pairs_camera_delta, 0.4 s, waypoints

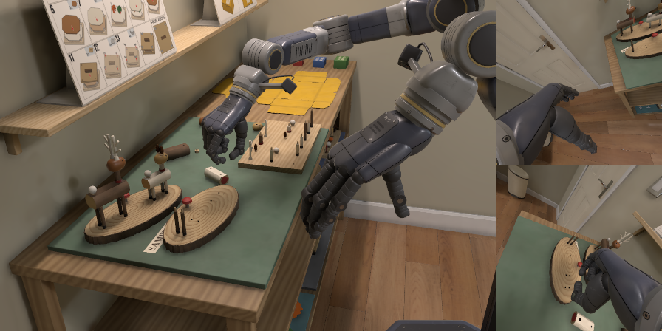R -45 -6 1025, -3 91 40, -71 26 -65, 4, tips 17 33 106, 18 61 108, 6 44 74, -10 41 66, -22 39 59. L 135 60 605, 4 89 46, 99 -9 9, 96, tips 15 12 123, 21 -106 124, 4 -106 125, -13 -107 122, -28 -104 102. Base. Camera 565, -3 -89 -45

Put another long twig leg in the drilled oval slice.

R: position x=+80 y=-56 z=+105 rotation rx=-0.1 ry=+2.9 rz=+1.1 grip=+1 thumb thumb_x=+0 thumb_y=+0 thumb_z=+0 index index_x=+0 index_y=+0 index_z=+0 middle middle_x=+0 middle_y=+0 middle_z=+0 ring ring_x=+0 ring_y=+0 ring_z=+0 little little_x=+0 little_y=+0 little_z=+0 | L: position x=+0 y=+0 z=+0 rotation rx=-0.1 ry=+0.0 rz=+0.0 | base forward=+0 left=+0 turn_left=+0.0
